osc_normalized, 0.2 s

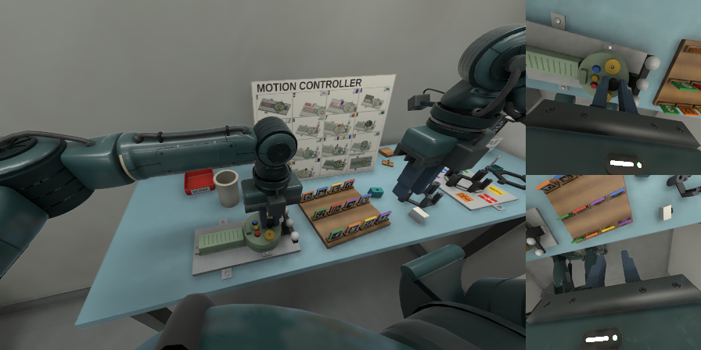R 251 -369 174, -1 0 -100, -10 -99 1, 28. L 340 -123 64, 0 0 -100, -10 -100 0, 18. Base. Head -19 40. Camera 110 -28 413, 72 -25 -64, -32 -95 0

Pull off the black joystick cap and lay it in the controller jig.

[0.000, 0.000, 0.000, 0.000, 0.000, 0.000, 0.49, 0.000, 0.001, 0.030, 0.000, 0.000, 0.000, 0.81, 0.000, 0.000, 0.000, 0.000, 0.000]
